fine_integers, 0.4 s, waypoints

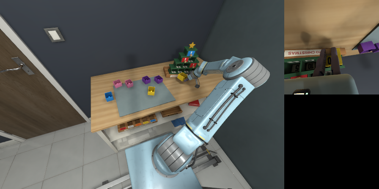R 515 -413 73, 45 13 -88, -20 98 5, 14. Base. Camera 14 160 626, 63 -21 -75, -32 -95 0
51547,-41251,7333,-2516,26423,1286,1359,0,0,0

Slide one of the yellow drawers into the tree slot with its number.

52408,-46858,7377,3033,26257,-652,0,-2,18,0
